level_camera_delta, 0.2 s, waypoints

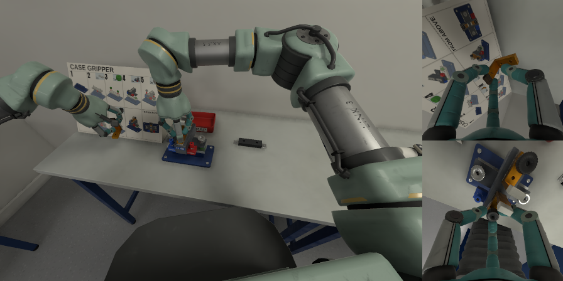R -102 345 357, 0 100 0, 97 0 -24, 24, tips 0 -20 146, 17 10 146, -17 10 146. L -356 357 429, -3 85 53, 5 53 -85, 24, tips 0 26 147, 16 -7 148, -16 -7 148. Base. Camera 504, 0 72 69, 100 0 0

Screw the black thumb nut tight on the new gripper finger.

R499500500500503501495t500502499i498499499m503498499 L500500500500500500485t500500500i492501497m508501497 B500500500
